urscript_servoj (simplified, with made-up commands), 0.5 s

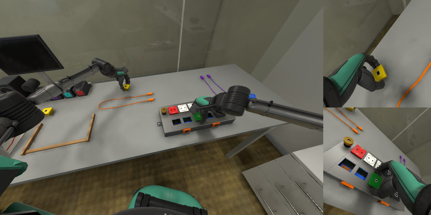R joints 84 51 -88 123 46 -66 57, 472 -76 860, 0 -3 -100, 92 38 -1, 46, tips 15 17 125, 24 79 125, 6 77 125, -10 43 56, -22 41 51. L joints 72 54 -67 69 65 -51 17, 663 383 829, -1 0 -100, -100 -1 1, 49, tips 15 -15 125, 24 -79 125, 6 -78 126, -10 -40 66, -21 -39 60. Torso joints 217. Base. Head 12 40. Camera 150 17 1263, 64 16 -75, 20 -98 -3
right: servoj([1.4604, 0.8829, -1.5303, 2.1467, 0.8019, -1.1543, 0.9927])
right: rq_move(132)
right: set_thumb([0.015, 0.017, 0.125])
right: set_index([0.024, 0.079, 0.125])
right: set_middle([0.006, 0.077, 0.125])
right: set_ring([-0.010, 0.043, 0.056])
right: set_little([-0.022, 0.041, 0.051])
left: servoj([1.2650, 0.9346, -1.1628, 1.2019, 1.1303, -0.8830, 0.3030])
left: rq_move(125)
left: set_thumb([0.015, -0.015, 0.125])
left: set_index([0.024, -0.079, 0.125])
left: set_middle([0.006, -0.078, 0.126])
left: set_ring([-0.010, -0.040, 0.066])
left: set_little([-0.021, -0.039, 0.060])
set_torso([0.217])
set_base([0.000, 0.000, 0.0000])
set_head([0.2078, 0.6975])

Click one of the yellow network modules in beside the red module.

right: servoj([1.4602, 0.9912, -1.4865, 2.2634, 0.8605, -1.1520, 0.9954])
right: rq_move(121)
right: set_thumb([0.015, 0.015, 0.125])
right: set_middle([0.007, 0.080, 0.125])
right: set_ring([-0.010, 0.042, 0.060])
right: set_little([-0.022, 0.039, 0.056])
left: servoj([1.2634, 0.9346, -1.1633, 1.2037, 1.1272, -0.8811, 0.3059])
left: rq_move(193)
left: set_thumb([0.023, -0.077, 0.092])
left: set_index([0.020, -0.043, 0.114])
left: set_middle([0.005, -0.045, 0.112])
left: set_ring([-0.010, -0.040, 0.062])
left: set_little([-0.020, -0.039, 0.056])
set_base([0.000, 0.000, -0.0002])
